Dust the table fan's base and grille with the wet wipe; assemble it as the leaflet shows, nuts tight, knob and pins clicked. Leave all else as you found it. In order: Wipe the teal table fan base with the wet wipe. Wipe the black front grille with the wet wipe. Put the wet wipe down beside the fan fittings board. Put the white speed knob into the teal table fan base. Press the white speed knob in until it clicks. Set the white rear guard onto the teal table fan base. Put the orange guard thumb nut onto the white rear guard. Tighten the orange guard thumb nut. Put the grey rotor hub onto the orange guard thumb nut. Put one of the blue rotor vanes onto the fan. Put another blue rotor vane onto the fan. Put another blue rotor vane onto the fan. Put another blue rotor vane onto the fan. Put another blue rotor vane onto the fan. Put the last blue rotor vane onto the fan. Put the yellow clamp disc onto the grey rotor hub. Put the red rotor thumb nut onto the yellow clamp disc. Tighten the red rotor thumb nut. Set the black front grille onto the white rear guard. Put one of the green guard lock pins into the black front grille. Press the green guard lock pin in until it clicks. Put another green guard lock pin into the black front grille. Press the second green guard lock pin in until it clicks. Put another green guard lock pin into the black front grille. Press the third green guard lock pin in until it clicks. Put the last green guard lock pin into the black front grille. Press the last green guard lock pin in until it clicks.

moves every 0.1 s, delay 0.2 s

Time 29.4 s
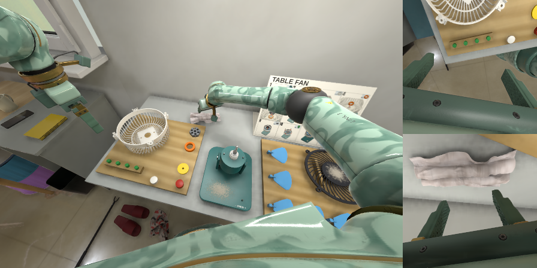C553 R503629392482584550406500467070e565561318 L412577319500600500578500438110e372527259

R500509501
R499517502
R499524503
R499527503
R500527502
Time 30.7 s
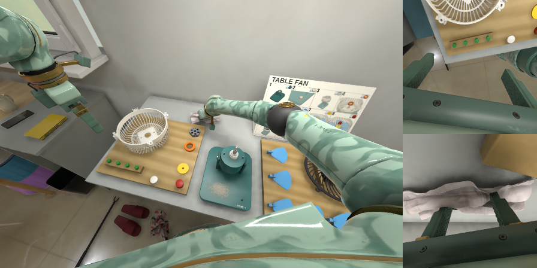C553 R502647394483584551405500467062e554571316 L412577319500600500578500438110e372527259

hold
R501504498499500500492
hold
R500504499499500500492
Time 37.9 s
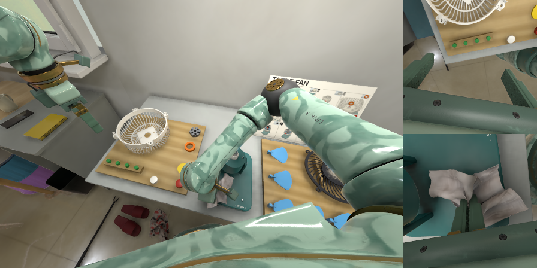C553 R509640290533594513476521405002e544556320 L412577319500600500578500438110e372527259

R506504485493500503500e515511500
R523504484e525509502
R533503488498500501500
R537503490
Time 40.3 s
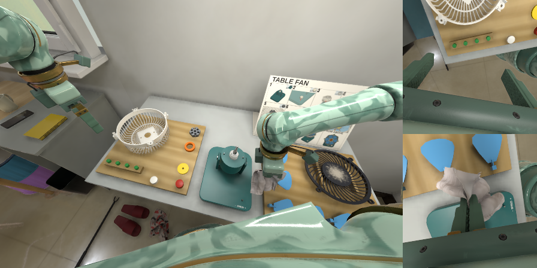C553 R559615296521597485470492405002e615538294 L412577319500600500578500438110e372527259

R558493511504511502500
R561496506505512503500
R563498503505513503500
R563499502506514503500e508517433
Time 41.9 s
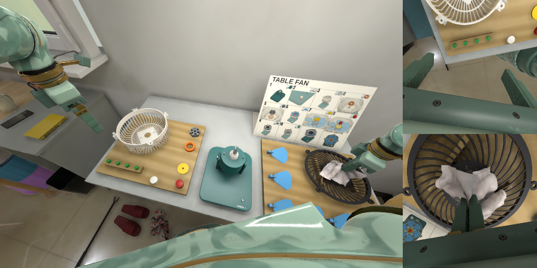C553 R635629303499600501425500434002e630559232 L412577319500600500578500438110e372527259

R500509500e500502503
Re500501501
hold
hold
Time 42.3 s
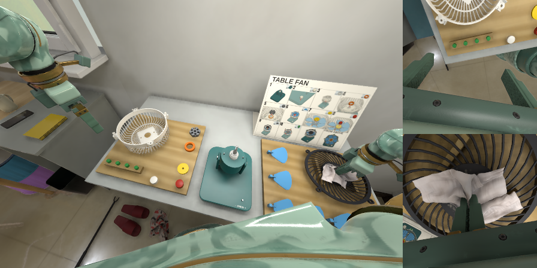C553 R635635303500600501425501434002e629562233 L412577319500600500578500438110e372527259

hold
R497502505
R495504511
R504503514
R515502512e501500513
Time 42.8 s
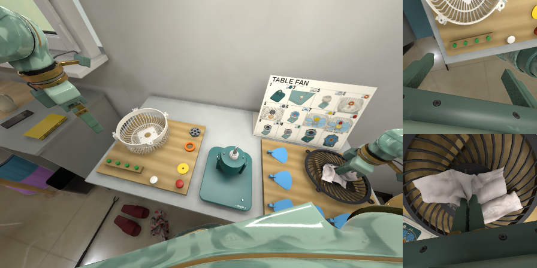C553 R635636305500600501425501434002e630561236 L412577319500600500578500438110e372527259

R520501498500501500500e499504501
R518501482e497505484
R507501472e495506474
R494501471e494505472
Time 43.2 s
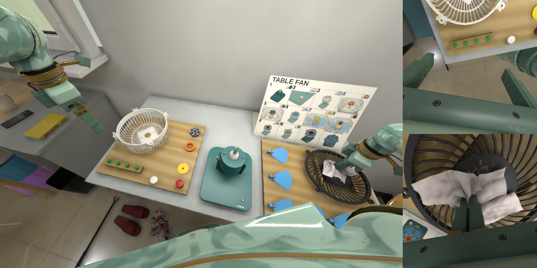C553 R639636307499600501425500434002e630561238 L412577319500600500578500438110e372527259

R481502479e495502478
R474502491e498500490
R473501505e502497505
R479501517e505496519
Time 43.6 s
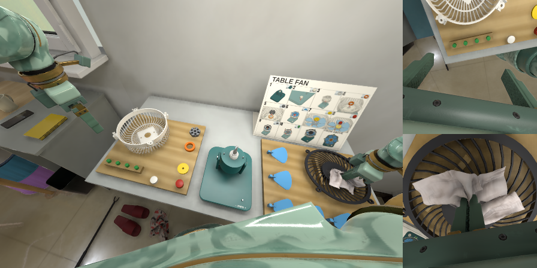C553 R638636298500600502424501435002e628563228 L412577319500600500578500438110e372527259

R492501526e506496528
R505501527e505497529
R518500520e503498521
R527500510e501500511
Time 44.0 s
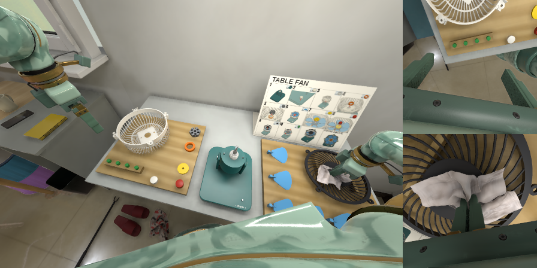C553 R630637303500600501424501434002e629562234 L412577319500600500578500438110e372527259

R527501495e499503498
R522501482e497505484
R509500472e495506474
R497500470e494505471
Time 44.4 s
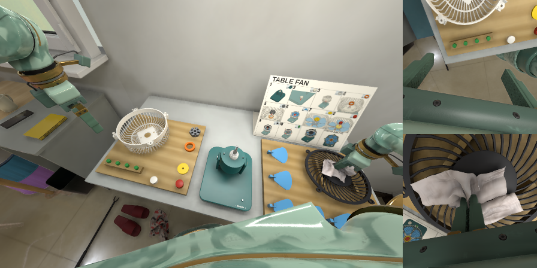C553 R639636308499600501424500434002e630561238 L412577319500600500578500438110e372527259

R487501477e495502477
R483500485e496502485
R488500493e498501493
Re500499498
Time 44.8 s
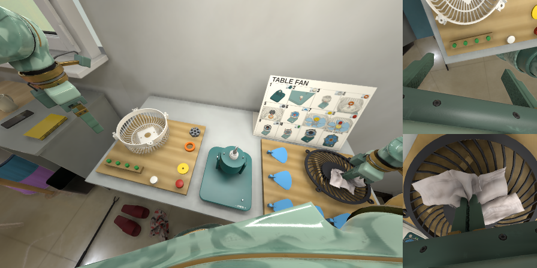C553 R638636297500600502424501435002e627563226 L412577319500600500578500438110e372527259

hold
hold
R500492499
R500480500
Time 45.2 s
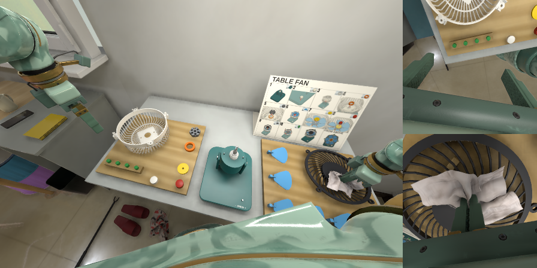C553 R636636295500600501424501435002e627563226 L412577319500600500578500438110e372527259

R499463500e503486497
R497451501e503484496
R489451505500500501500e504483499
R478459512501501501500e506482508
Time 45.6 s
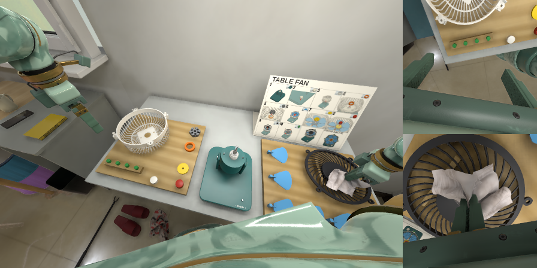C553 R636628296500600502424501435002e628560224 L412577319500600500578500438110e372527259

R464472520502502501500e506488515
R453484526503503502500
R446491530504503503500
R443494531505503503500e506490537
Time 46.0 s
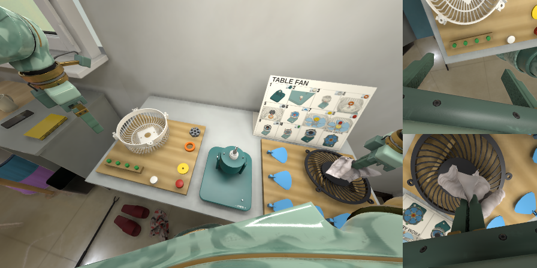C553 R624610302499600504423502436002e631553229 L412577319500600500578500438110e372527259

R442495532505503503500e504492542
R442495532505503503500e501490548
R441494533505504503500e498486553
R441494532505504503500
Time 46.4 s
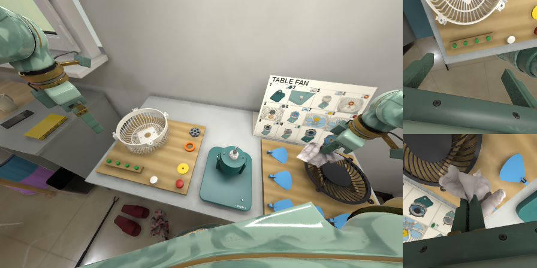C553 R603607314496599509421503439002e633549242 L412577319500600500578500438110e372527259

R442495532505503503500
R442495532505503503500
R443495532505503503500
R443495532505503503500
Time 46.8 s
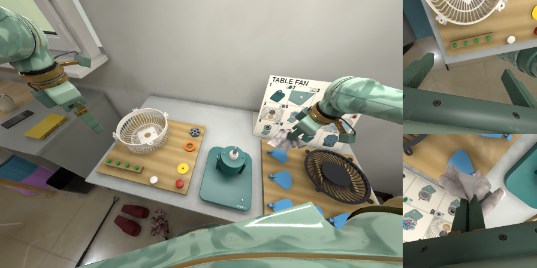C553 R578605328494598516418504444002e630542266 L412577319500600500578500438110e372527259

R444497535505504503500
R446499537506504503500e461487550
R448502540507505504500
R450504543508505505500
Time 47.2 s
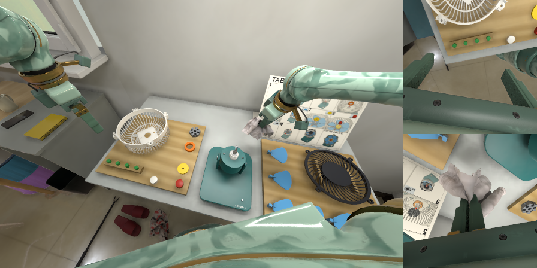C553 R554603342491597523415505448002e618535291 L412577319500600500578500438110e372527259

R452507546509505506500
R455509548509506506500
R455510549510506506500
R455512549510506506500e454512523
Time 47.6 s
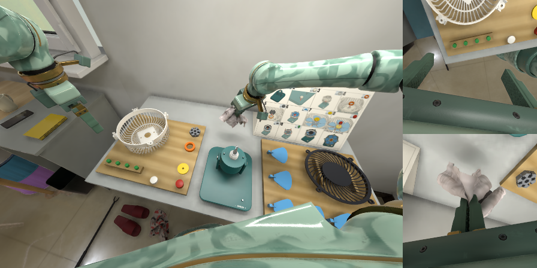C553 R530606362487593534410503456002e595534311 L412577319500600500578500438110e372527259

R458515546509506506500
R462519542508505505500
R470531534506504504500
R478542526505502503500
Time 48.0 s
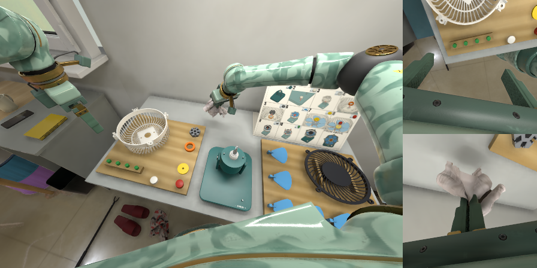C553 R512612382483587545407501464002e575542320 L412577319500600500578500438110e372527259

R485550517
R491550511
R496542507e475526497
R499532504
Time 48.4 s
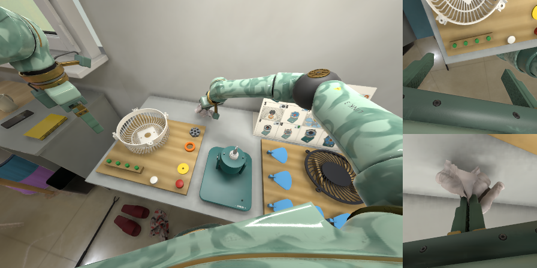C553 R503631392482585550406499467002e560557320 L412577319500600500578500438110e372527259

R500519502
R501512500
hold
hold
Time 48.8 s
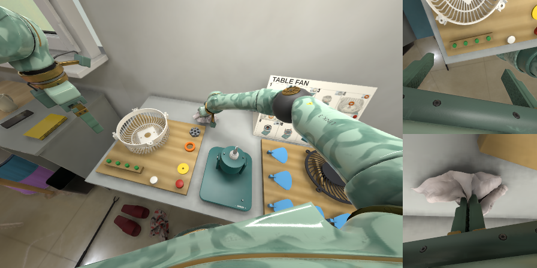C553 R502643393482584550406499467002e555563319 L412577319500600500578500438110e372527259

R500500500
hold
hold
R501499500
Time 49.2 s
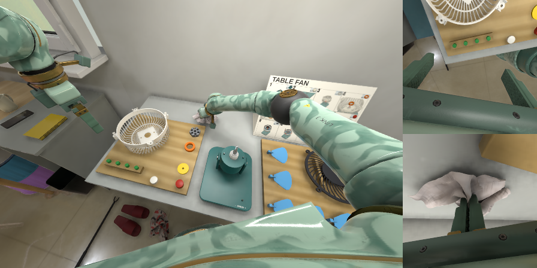C553 R502644393482584550406500466002e555563319 L412577319500600500578500438110e372527259

R501499500500501500540
R501499500500501500540
R500499499500500500540
R500499499500500500519
hold
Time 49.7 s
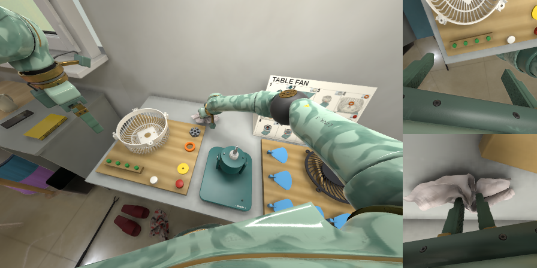C553 R502644394482584551406500467045e555563319 L412577319500600500578500438110e372527259

hold
hold
R500495499
R501490497
R502480495
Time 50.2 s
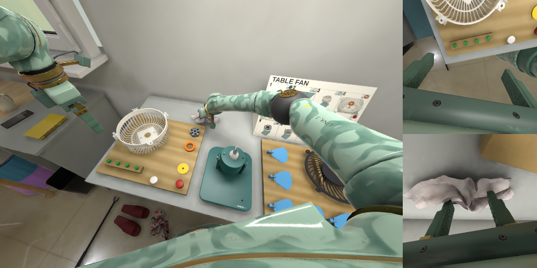C553 R502644393482584550405500467054e555563319 L412577319500600500578500438110e372527259

R503472492500498500500
R505465486499493498500
R507462480497487495500
R510459472495478491500
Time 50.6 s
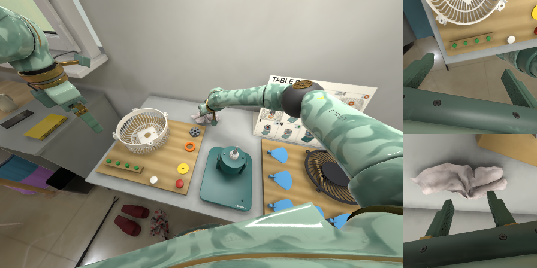C553 R503634391481584550406500465054e561558320 L412577319500600500578500438110e372527259

R513456464493469488500e530463498
R516455459491463485500
R517454456490459484500
R518454454490457484500
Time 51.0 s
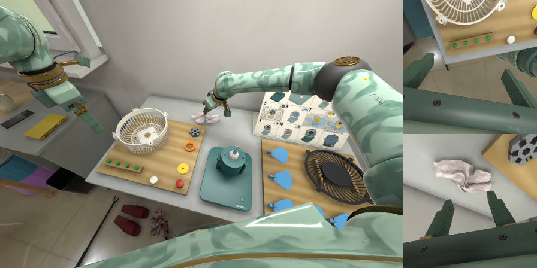C553 R509614376479592534431510429054e577540319 L412577319500600500578500438110e372527259

R519453455490458484500
R519454456490459484500
R518457460491462485500
R514467469492470488500
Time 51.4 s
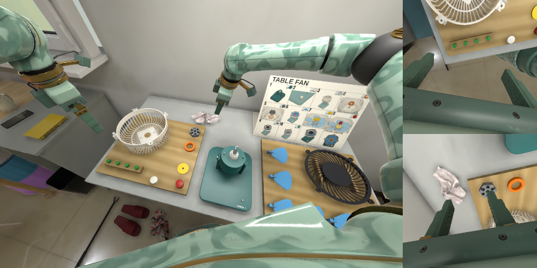C553 R516594357488599511487509401054e584528316 L412577319500600500578500438110e372527259

R509478479494480492500
R504489490497490496500
hold
R501499499499499499500
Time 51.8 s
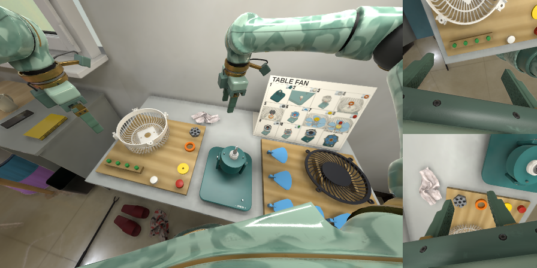C553 R520584347498600501519502402054e585522314 L412577319500600500578500438110e372527259

hold
hold
hold
B499500493
B498499479
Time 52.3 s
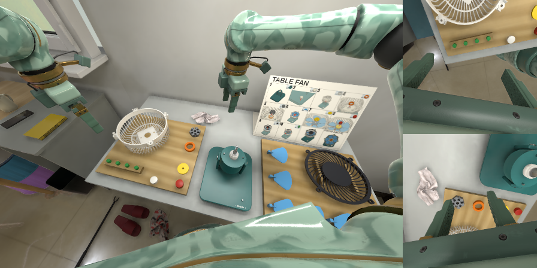C553 R521584347499600500520501402054e585522314 L412577319500600500578500438110e372527259

B496499462
B494499449
B493499439
B493499432
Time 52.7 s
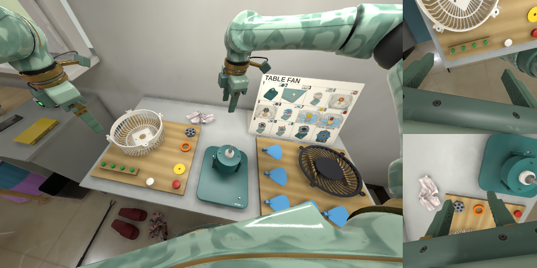C553 R521584347499600500520500402054e585522314 L412577319500600500578500438110e372527259

B493499429
B493499431
B493498437
B494498447
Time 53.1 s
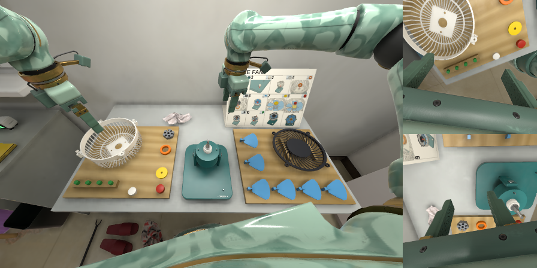C553 R521584347499600500520500402054e587522312 L412577319500600500578500438110e374527262

B496499460
B497500476
B499500491
hold
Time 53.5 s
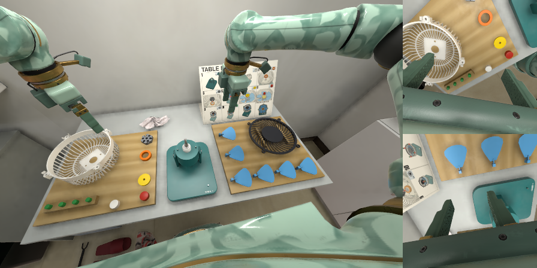C553 R520584347499600500520501402054e585522314 L412577319500600500578500438110e372527260

hold
hold
hold
hold
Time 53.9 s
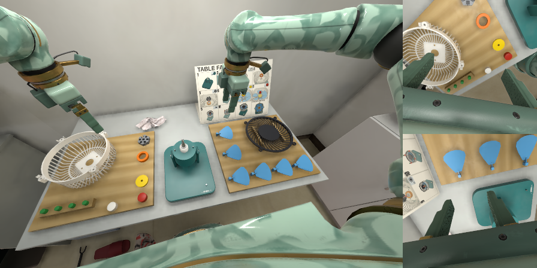C553 R521584347499600500520500402054e585522314 L412577319500600500578500438110e372527259

hold
R501508496 L500506494
R502520491500500500471 L501514487
R503537484 L501527476500499500500
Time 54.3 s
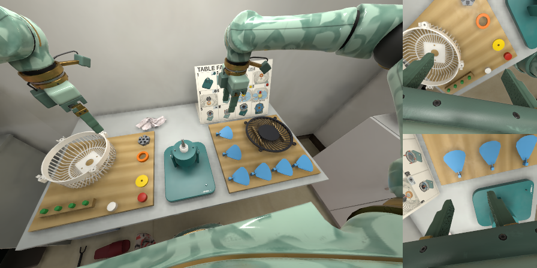C553 R521586347499600500520500402054e585523314 L412578318500600500578500438110e372528258

R503550479 L501538468500498500460
R503559475 L501546462500498500460
R504560474 L501547460500498500460
R504559474 L501548459500498499476
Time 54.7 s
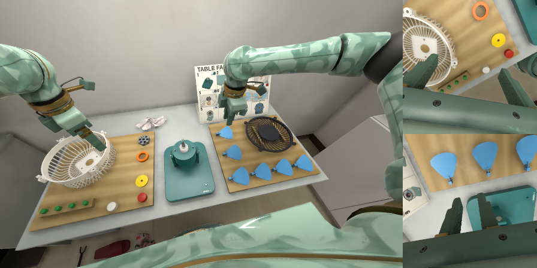C553 R522606339499600500520500402025e588533315 L412593306500600500580500439070e366535250

R504555476 L502548459
R503541482 L502547460500499500500
R502526488 L501547460500498500500
R501512494 L501545462
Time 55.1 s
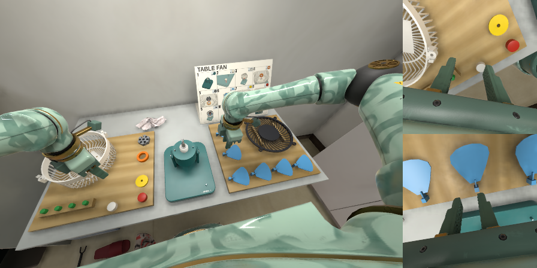C553 R523627330500600500520500402025e588544315 L413612291500600500581500441046e363543242

L501542464500499500500
L501531473501499500500
L501519483
L501509492
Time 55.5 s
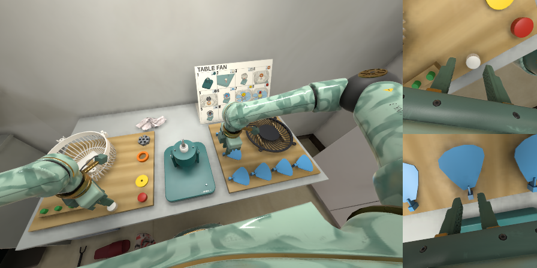C553 R524632328499600500520500402025e588548314 L413632275500600501582500443046e361552231

hold
hold
hold
hold
L499506500
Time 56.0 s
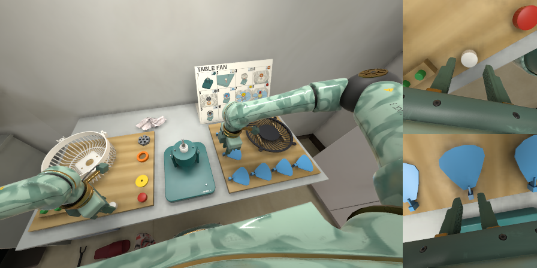C553 R524632328499600500520500402025e588548314 L413634273500600501582500443046e361553230

L499512500
L500516499
L500516499
L500514499
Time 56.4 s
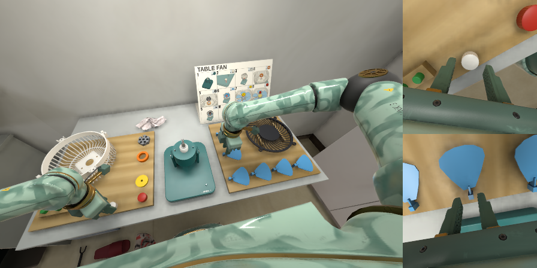C553 R524632328499600500520500402025e588548314 L413638273500600501582500443046e361554230

L500510499
L500505500
L501501500500499500460
L501500500499499500460
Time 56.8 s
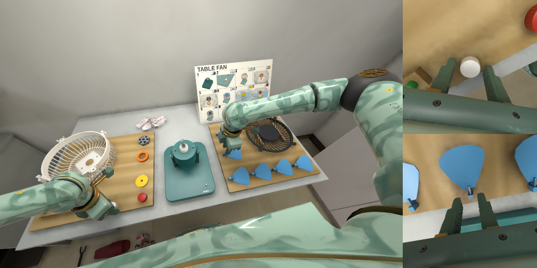C553 R524632328499600500520500402025e588548314 L413643272500600501582500443046e362557231

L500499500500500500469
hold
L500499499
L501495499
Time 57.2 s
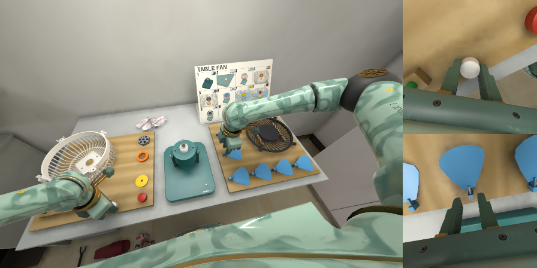C553 R524632328499600500520500402025e588548314 L413643273500600501583500444029e362557232

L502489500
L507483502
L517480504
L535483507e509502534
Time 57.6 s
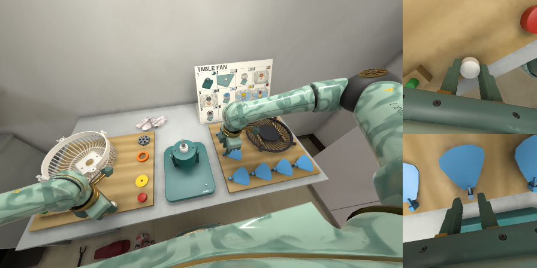C553 R524632328499600500520500402025e588548314 L414640273500600501583500444030e362556231

L550487511499500500500
L558489513
L560490513500499499500
L560490512
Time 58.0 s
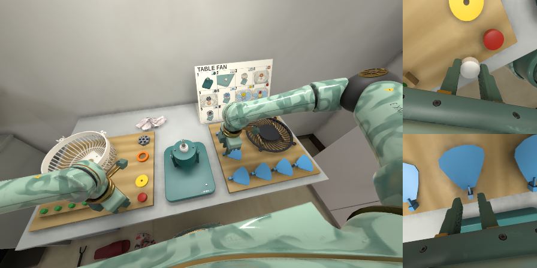C553 R524632328500600500520500402025e588548314 L430633276500600500583500444029e366557244

L559490512
L561490513
L560490513500499500500
L560489512
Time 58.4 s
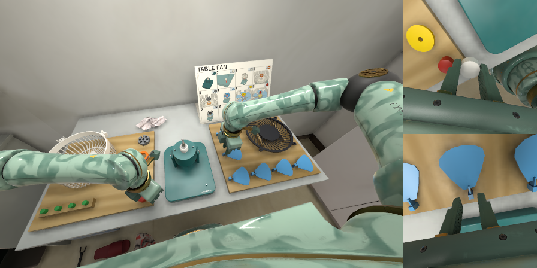C553 R524632328500600500520500402025e588548314 L456629282500600500583500445029e383560270

L560489513
L560490513
L559492512
L548500510e544506509
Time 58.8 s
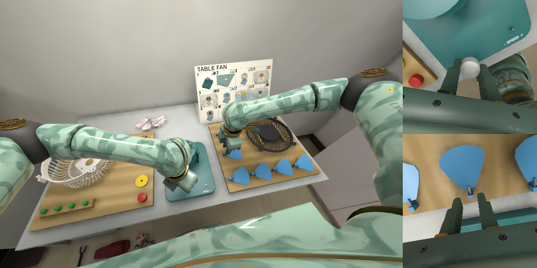C553 R524632328500600500520500402025e588548314 L485624288500600500584500445029e414558290

L533509507
L517509504
hold
hold
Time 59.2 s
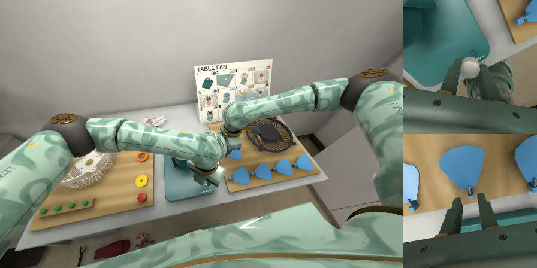C553 R524632328499600500520500402025e588548314 L500626291500600500584500445029e428559292

hold
L499504499
L500509499
L500517500500499500500
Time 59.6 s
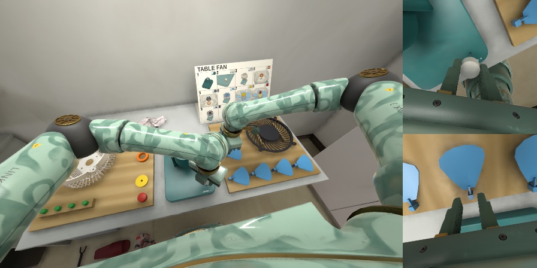C553 R524632328499600500520500402025e588548314 L501626291500600500584500445029e429560292

L500522500
L500521500
L501517499
L500513499
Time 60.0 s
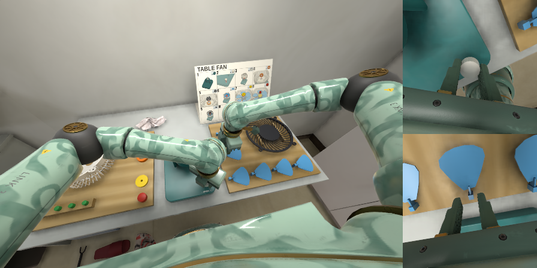C553 R524632328499600500520500402025e588548314 L501635291500600500584500446029e429566290

L500509499
L500507500
L500505500
L500503500
